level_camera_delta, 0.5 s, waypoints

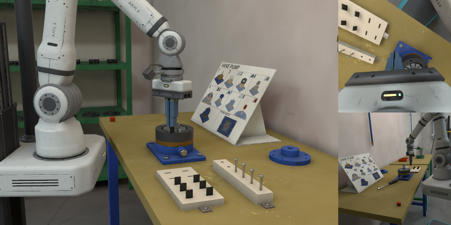R 8 234 994, 0 100 -1, -77 0 64, 3. Base. Camera 368, 0 20 98, 100 0 0

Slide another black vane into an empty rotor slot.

R500489578500463500497 B500500500
